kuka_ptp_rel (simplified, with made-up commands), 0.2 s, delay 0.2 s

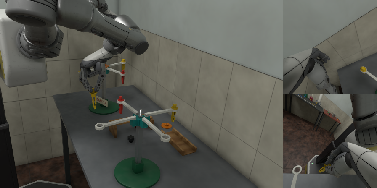R joints 67 132 -84 133 -49 91 44, 185 -415 368, 3 0 -100, -80 60 -2, 3, tips 17 42 134, 26 59 135, 7 63 136, -11 47 60. L joints 68 62 -44 119 62 -93 64, 658 230 432, 0 0 -100, -100 0 0, 104, tips 9 10 133, 25 -112 135, 7 -113 135, -11 -113 131. Torso joints 767. Base. Camera -200 -1175 705, 57 72 -39, 80 -60 5

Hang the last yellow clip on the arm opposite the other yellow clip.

R: PTP_REL {A1 -0.22, A2 1.70, A3 -1.75, A4 -3.47, A5 -2.22, A6 1.62, A7 -5.53}
R: GRIP(0.0)
R: SET_thumb({thumb_x -1.0, thumb_y -0.1, thumb_z 0.6})
L: PTP_REL {A1 0.08, A2 0.04, A3 0.06, A4 -0.03, A5 0.11, A6 -0.05, A7 -0.04}
SET_torso({t1 -1.0})
